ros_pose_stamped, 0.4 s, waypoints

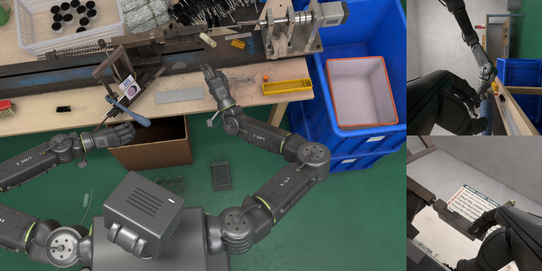R 627 -189 856, 87 35 -35, 32 13 94, 46, tips 13 12 105, 20 72 105, 5 69 105, -8 34 56, -17 33 50. L 436 79 874, 62 -53 -58, 36 85 -39, 24, tips 13 -22 104, 18 -59 105, 4 -59 105, -10 -59 102, -23 -62 92. Base. Camera 0 -175 1983, 34 1 -94, -8 -100 -4
right_pose: {position: {x: 0.6271, y: -0.1886, z: 0.8555}, orientation: {x: 0.461, y: 0.679, z: 0.473, w: 0.320}}
right_gripper: {position: 0.0459}
right_thumb: {thumb_x: 0.0128, thumb_y: 0.0124, thumb_z: 0.1046}
right_index: {index_x: 0.0195, index_y: 0.0724, index_z: 0.1053}
right_middle: {middle_x: 0.0052, middle_y: 0.0694, middle_z: 0.1052}
right_ring: {ring_x: -0.0082, ring_y: 0.0342, ring_z: 0.0557}
right_little: {little_x: -0.0175, little_y: 0.0326, little_z: 0.0504}
left_pose: {position: {x: 0.4363, y: 0.0788, z: 0.8737}, orientation: {x: 0.092, y: 0.884, z: -0.258, w: 0.379}}
left_gripper: {position: 0.0241}
left_thumb: {thumb_x: 0.0128, thumb_y: -0.0223, thumb_z: 0.1042}
left_index: {index_x: 0.0177, index_y: -0.0594, index_z: 0.1051}
left_middle: {middle_x: 0.0035, middle_y: -0.0587, middle_z: 0.1050}
left_ring: {ring_x: -0.0105, ring_y: -0.0592, ring_z: 0.1023}
left_little: {little_x: -0.0231, little_y: -0.0616, little_z: 0.0916}
base: {forward: 0.0000, left: 0.0000, turn_left: 0.000}

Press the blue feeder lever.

right_pose: {position: {x: 0.6176, y: -0.1482, z: 0.8404}, orientation: {x: 0.415, y: 0.717, z: 0.485, w: 0.280}}
right_gripper: {position: 0.0253}
right_thumb: {thumb_x: 0.0128, thumb_y: 0.0217, thumb_z: 0.1045}
right_index: {index_x: 0.0196, index_y: 0.0592, index_z: 0.1054}
right_middle: {middle_x: 0.0052, middle_y: 0.0580, middle_z: 0.1052}
right_little: {little_x: -0.0177, little_y: 0.0331, little_z: 0.0499}
left_pose: {position: {x: 0.4369, y: 0.0781, z: 0.8745}, orientation: {x: 0.092, y: 0.884, z: -0.258, w: 0.379}}
left_gripper: {position: 0.0256}
left_thumb: {thumb_x: 0.0130, thumb_y: -0.0202, thumb_z: 0.1045}
left_index: {index_x: 0.0177, index_y: -0.0580, index_z: 0.1051}
left_middle: {middle_x: 0.0035, middle_y: -0.0586, middle_z: 0.1050}
left_ring: {ring_x: -0.0105, ring_y: -0.0591, ring_z: 0.1023}
left_little: {little_x: -0.0232, little_y: -0.0619, little_z: 0.0921}
